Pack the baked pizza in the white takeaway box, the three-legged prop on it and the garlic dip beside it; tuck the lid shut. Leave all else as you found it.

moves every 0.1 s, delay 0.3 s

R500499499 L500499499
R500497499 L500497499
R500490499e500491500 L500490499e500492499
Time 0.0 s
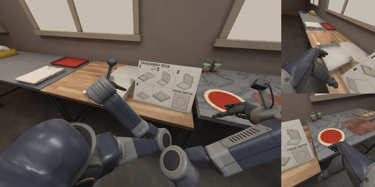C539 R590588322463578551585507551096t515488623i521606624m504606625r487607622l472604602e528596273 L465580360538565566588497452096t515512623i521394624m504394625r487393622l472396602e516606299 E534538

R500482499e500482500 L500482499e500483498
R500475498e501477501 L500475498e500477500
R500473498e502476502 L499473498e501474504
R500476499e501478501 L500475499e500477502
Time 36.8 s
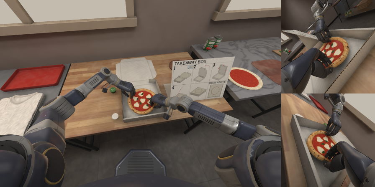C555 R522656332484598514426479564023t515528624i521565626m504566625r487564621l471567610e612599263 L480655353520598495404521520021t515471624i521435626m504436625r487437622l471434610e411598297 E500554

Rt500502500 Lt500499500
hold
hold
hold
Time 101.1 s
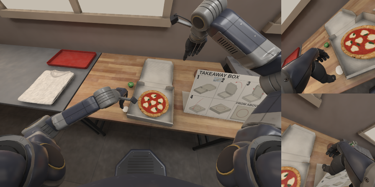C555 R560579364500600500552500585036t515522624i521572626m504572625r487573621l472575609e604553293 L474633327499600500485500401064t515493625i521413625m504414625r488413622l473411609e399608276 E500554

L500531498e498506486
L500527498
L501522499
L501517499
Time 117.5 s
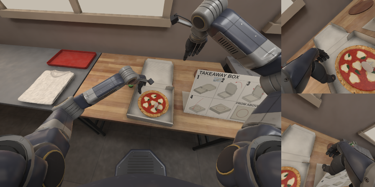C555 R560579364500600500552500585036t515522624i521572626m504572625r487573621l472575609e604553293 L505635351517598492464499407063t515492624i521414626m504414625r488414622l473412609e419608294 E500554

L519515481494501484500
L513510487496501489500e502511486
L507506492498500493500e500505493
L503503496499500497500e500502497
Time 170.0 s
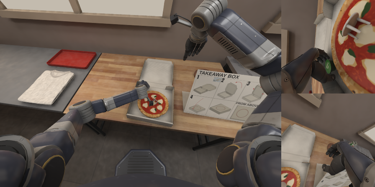C555 R560579364500600500552500585036t515522624i521572626m504572625r487573621l472575609e604553293 L500658370458582539432500427058t515490624i521417625m504416626r487416622l472414610e432608298 E500554

L500468499499500499500
L501464498498501498500
L503470494495502491500e491491504
L506481489491503484500
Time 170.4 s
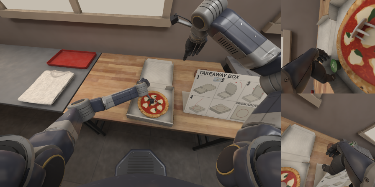C555 R560579364500600500552500585036t515522624i521572626m504572625r487573621l472575609e604553293 L500649370459582539432500427058t515490624i521417625m504416626r487416622l472414610e431606300 E500554

L509492485488504478500
L512501482485505473500
L512505482484505471500
L513506482484505471500
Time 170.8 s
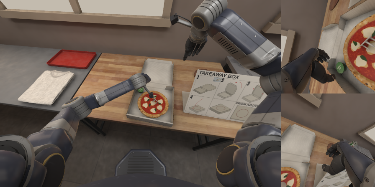C555 R560579364500600500552500585036t515522624i521572626m504572625r487573621l472575609e604553293 L504640365479593529429506430058t515490624i521417625m504416626r487416622l472414610e426605299 E500554

L513507482483506471500
L513507483483506471500
L512507483484505471500
L512507484486504474500
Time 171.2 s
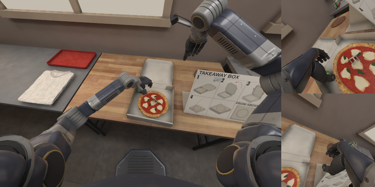C555 R560579364500600500552500585036t515522624i521572626m504572625r487573621l472575609e604553293 L512643357522597504429519433058t515490624i521417625m504416626r487416622l472414610e421614289 E500554

L509505488490503480500e507511489
L506503492493502487500e505506495
L502501495496501494500
hold
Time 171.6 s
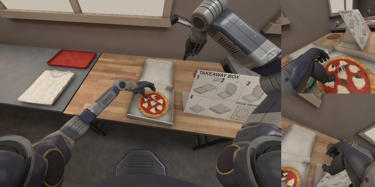C555 R560579364500600500552500585036t515522624i521572626m504572625r487573621l472575609e604553293 L518646350556581483434531432058t515490624i521417625m504416626r487416622l472414610e423620281 E500554

hold
hold
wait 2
L500500499
hold
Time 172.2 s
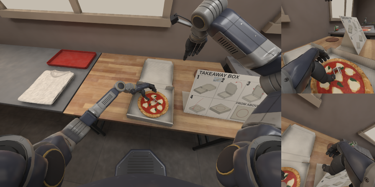C555 R560578364500600500552500585036t515522624i521572626m504572625r487573621l472575609e604553293 L519646349560578480435532431058t515490624i521417625m504416626r487416622l472414610e424621280 E500554

hold
L500499498
hold
L500500499
L503503498499501499500
L506507496499501498500
L509512494498500498500
L511514494498500498500
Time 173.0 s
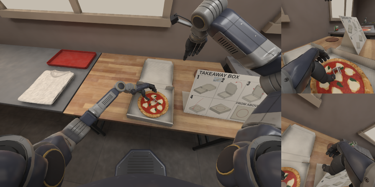C555 R560578364500600500552500585036t515522624i521572626m504572625r487573621l472575609e604553293 L519646349560577479435532431058t515490624i521417625m504416626r487416622l472414610e425621281 E500554

L510513494499500498500
L508511495
L506507497
L504504498
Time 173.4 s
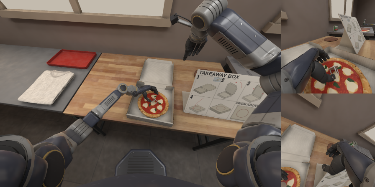C555 R560578364500600500552500585036t515522624i521572626m504572625r487573621l472575609e604553293 L523651346562575477435532431058t515490624i521417625m504416626r487416622l472414610e428623279 E500554

L502502498
hold
hold
L499499499t500496500i500502500m500503500r500503500l500501500
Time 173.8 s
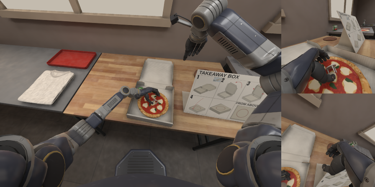C555 R560578364500600500552500585036t515522624i521572626m504572625r487573621l472575609e604553293 L526655345563575477436533431058t515490624i521417625m504416626r487416622l472414610e429624279 E500554

Lt500494500i500505500m500505500r500505500l500504500
Lt500494500i500505500m500505500r500505500
Lt500495500i500505500m500506500r500505500l500504500
Lt500496500i500505500m500506500r500505500l500504500
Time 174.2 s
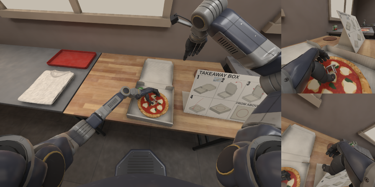C555 R560578364500600500552500585036t515522624i521572626m504572625r487573621l472575609e604553294 L526655345563575477436533431053t515487624i521419625m504419626r487419622l472416610e429624279 E500554

Lt500496500i500505500m500506500r500505500
Lt500496500i500505500m500506500r500505500l500504500
Lt500496500i500505500m500506500r500505500l500504500
Lt500496500i500505500m500506500r500505500l500504500
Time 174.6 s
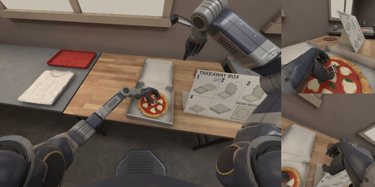C555 R560579364500600500552500585036t515522624i521572626m504572625r487573621l472575609e604553293 L526655345563575477436533431040t515481624i521426625m504427626r487425622l472421610e429624279 E500554

Lt500496500i500505500m500506500r500505500l500504500
Lt500496500i500505500m500506500r500505500l500504500
Lt500495500i500505500m500506500r500505500l500505500
Lt500495500i500505500m500506500r500506500l501505500
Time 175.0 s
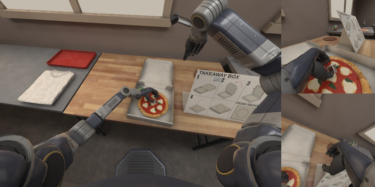C555 R560579364500600500552500585036t515522624i521572626m504572625r487573621l472575609e604553293 L526655345563575477436533431028t515476624i521432625m504434626r487432622l472426610e429624279 E500554

Lt500495500i500506500m500506500r500506500l501506500
Lt500495500i500506500m500506500r500506500l500506500
Lt500495500i500506500m500506499r500506500l500506500
Lt500495500i500506500m500506499r500506500l500506500
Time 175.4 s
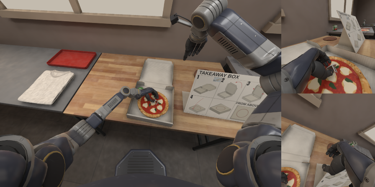C555 R560578364500600500552500585036t515522624i521572626m504572625r487573621l472575609e604553293 L526655345563575477436533431015t515471625i521439626m504442626r487439622l473433610e429624279 E500554

Lt500495500i500506500r500506500l500506500
Lt500495500i500505500l500506500
Lt499494500l500506500
Lt500496498i500503498r500505500l500508500
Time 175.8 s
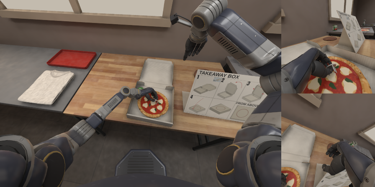C555 R560578364500600500552500585036t515522624i521572626m504572625r487573621l472575609e604553293 L526655345563575477436533431002t516465625i521446626m504449625r487447622l472441610e429624279 E500554

Lt500493497i499505498m500503499
hold
Lt501492498i499505499m500504499
Li500506498m501504498
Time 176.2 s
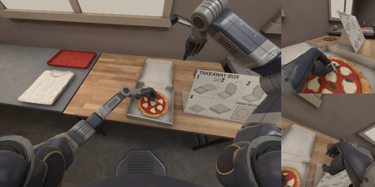C555 R560578364500600500552500585036t515522624i521572626m504572625r487573621l472575609e604553294 L526655345563575477436533431000t515463624i521448626m504449626r487452622l472449610e429624279 E500554

hold
hold
hold
hold
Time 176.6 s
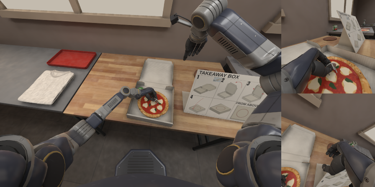C555 R560578364500600500552500585036t515522624i521572626m504572625r487573621l472575609e604553294 L526655345563575477436533431000t516463625i521449626m504450625r487453622l472451610e429624279 E500554

L499497499
L499493499
L498487498500499500500
L495481497500496500500
L489475495500491501500
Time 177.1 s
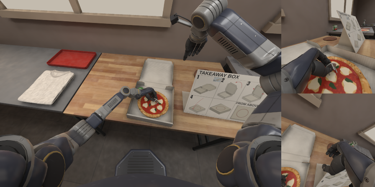C555 R560579364500600500552500585036t515522624i521572626m504572625r487573621l472575609e604553293 L526654345563575477436533431000t516463625i521449626m505450625r487453622l472451610e429624279 E500554

L483471493501486502500e484505480
L477471492501480503500
L474474492501476503500
L473481496501474503500
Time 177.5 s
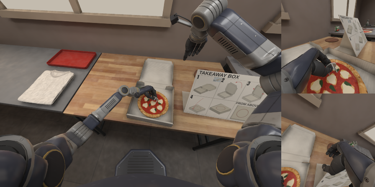C555 R560579364500600500552500585036t515522624i521572626m504572625r487573621l472575609e603553293 L523645344563575483442532425000t516463625i521449626m505450625r487453622l472451610e424625273 E500554

L474488500502474503500
L474495502502474504500
L473499504501474504500
L473500504501474504500
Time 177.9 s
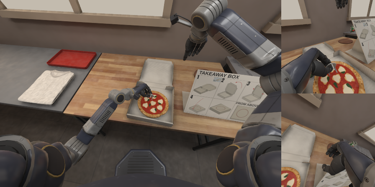C555 R560578364500600500552500585036t515522624i521572626m504572625r487573621l472575609e604553294 L512635344562578508472532410000t516463625i521449626m505450625r487453622l472451610e429633255 E500554

L474501503501474504500
L474501503501474504500
L474501504501474504500
L475501504501474504500
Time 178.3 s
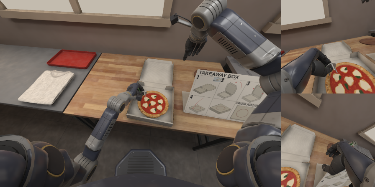C555 R560579364500600500552500585036t515522624i521572626m504572625r487573621l472575609e603553294 L499634347550580533507534406000t516463625i521449626m505450625r487453622l472451610e440635243 E500554

L474502505501474504500
L473504504501474504500
L471507503501474504500
L468511503501474504500
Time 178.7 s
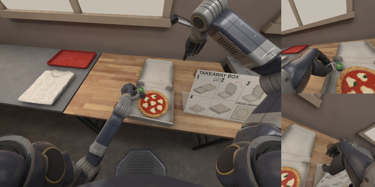C555 R560579364500600500552500585036t515522624i521572626m504572625r487573621l472575609e603553294 L488634350529581550540537416000t516463625i521449626m505450625r487453622l472451610e439635245 E500554

L466514502501474504500i499504498e494496524
L465515502501474504500e495496525
L464515502501474504500
L466515502500474504500
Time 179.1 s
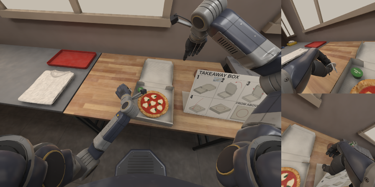C555 R560579364500600500552500585036t515522624i521572626m504572625r487573621l472575609e603553294 L473637352504581559567541439000t516463625i521449626m505450625r487453622l472451610e437634253 E500554

L467516502500475503500
L473516501501480503500
L480517500501486502500
L488517500500492501500
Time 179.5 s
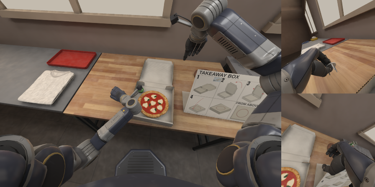C555 R560578364500600500552500585036t515522624i521572626m504572625r487573621l472575609e604553294 L457643353477579556583546469000t516463625i521448626m505450625r487453622l472451610e437632263 E500554

L495516499500496500500
L498512499
L499508499
hold
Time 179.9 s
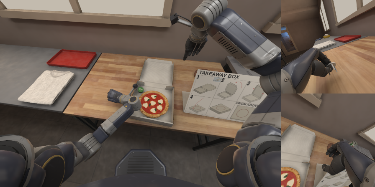C555 R560578364500600500552500585036t515522624i521572626m504572625r487573621l472575609e604553294 L450651354465578552586549486000t516463625i521448626m505450625r487453622l472451610e438631266 E500554

L500501499
hold
hold
L499501500499501500500
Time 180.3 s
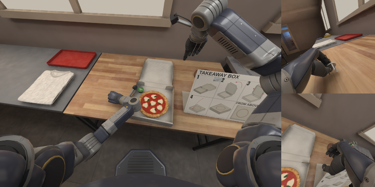C555 R560578364500600500552500585036t515522624i521572626m504572625r487573621l472575609e604553294 L450654354464578551586548486000t516463625i521448626m505450625r487453622l472451610e439631266 E500554

L500504500499503500500
L500505500499503500500
L500504501499503500500
hold
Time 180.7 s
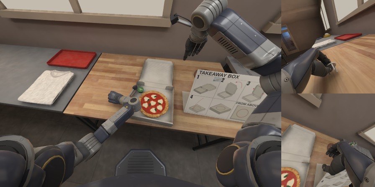C555 R560578364500600500552500585036t515522624i521572626m504572625r487573621l472575609e603553294 L450655354465579551586548484000t516463625i521448626m505450625r487453622l472451610e438632265 E500554

hold
hold
Lt500496499i500502500m500502499
Lt500501500i500501500m500501500
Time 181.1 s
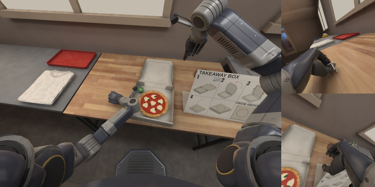C555 R560578364500600500552500585036t515522624i521572626m504572625r487573621l472575609e604553294 L450656354467579551586548481000t516463625i521448626m505450625r487453622l472451610e438632264 E500554

Lt500502500i500499500m500498500r500498500l500498500
Lt500503500i500497500m500497500r500497500l500497500
Lt500503500i500492501m500496500r500495500l500496500
Lt500507500i500489501m500489500r500487501l500487501
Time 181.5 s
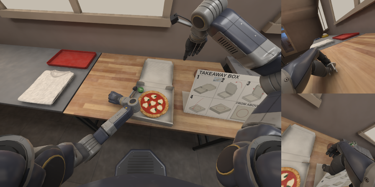C555 R560578364500600500552500585036t515522624i521572626m504572625r487573621l472575609e604553294 L450656354467579551586548481001t516465625i521447626m504449626r487453622l472450610e438632264 E500554

Lt500514500i500486499m500486500r499479500l499480500
Lt500520500i500483499m500478500r500476500l500478500
Li500484499m500485500r501485499l499482499
Li500489500m500487500r501490499l501488499
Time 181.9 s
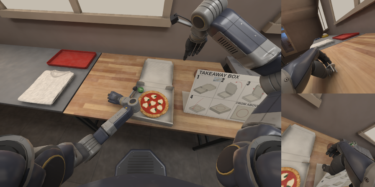C555 R560578364500600500552500585036t515522624i521572626m504572625r487573621l472575609e604553294 L450656354467579551586548481021t516473625i521436626m504438625r487438622l472436610e438632264 E500554

Lr500493500l501493499
Lr500495500
hold
hold
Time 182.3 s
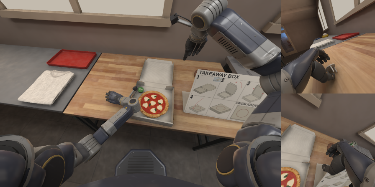C555 R560578364500600500552500585036t515522624i521572626m504572625r487573621l472575609e604553294 L450656354467579551586548481053t515487625i521419626m504420626r488420622l472417609e438632264 E500554

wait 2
L500498497t499500500
L502494495
L504488490
L507482486
L507480487500504499500
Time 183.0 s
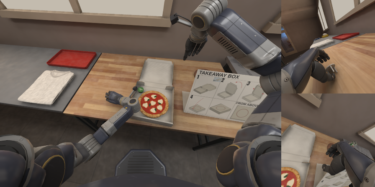C555 R560578364500600500552500585036t515522624i521572626m504572625r487573621l472575609e604553294 L450656354467579551586548481054t515488625i521419626m504419626r488418622l472416609e438632264 E500554

L505482490499508499500
L500487495498514497500
L497491501499520496500
L496494503499522495500
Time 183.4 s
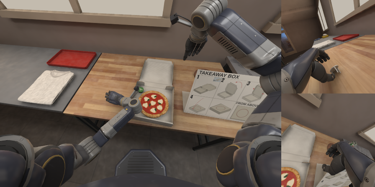C555 R560578364500600500552500585036t515522624i521572626m504572625r487573621l472575609e603553294 L453648349470580552585547477054t515488625i521419626m504419626r488418622l472416609e438633259 E500554

L496495504498523495500
L496495505498524495500
L496495505499523495500
L495495505500523495500
